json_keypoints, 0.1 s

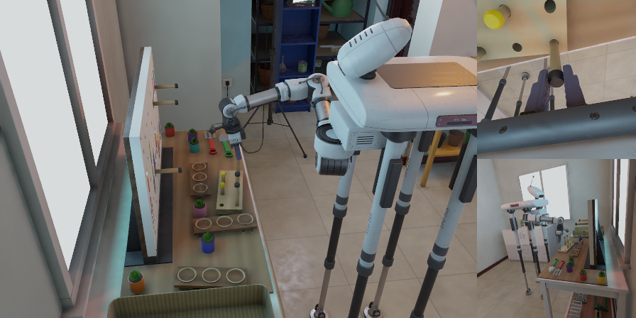R 532 -309 134, -18 -1 -98, 2 -100 0, 19. Base. Camera 679 1201 1116, -8 -83 -55, -100 9 0
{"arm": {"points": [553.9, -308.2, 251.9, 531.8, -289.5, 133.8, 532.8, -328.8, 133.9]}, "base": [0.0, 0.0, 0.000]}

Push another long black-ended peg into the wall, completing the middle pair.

{"arm": {"points": [552.8, -308.0, 263.1, 532.0, -299.0, 144.8, 532.5, -319.3, 144.9]}, "base": [0.3, 0.0, 0.000]}
